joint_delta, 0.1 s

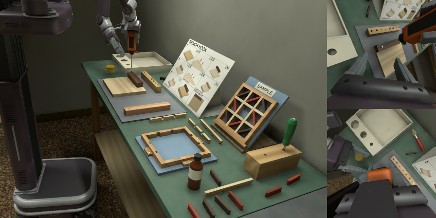R joints -33 37 44 68 65 21 -101, 451 153 241, 13 47 -87, 96 -27 0, 46. L joints 32 45 52 89 103 46 31, 389 211 152, 44 -55 -72, -31 -84 45, 75. Torso joints 906. Base. Camera 318 -1434 637, 18 87 -45, 98 -17 6

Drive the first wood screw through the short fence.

R495507503491506497498490 B500500500
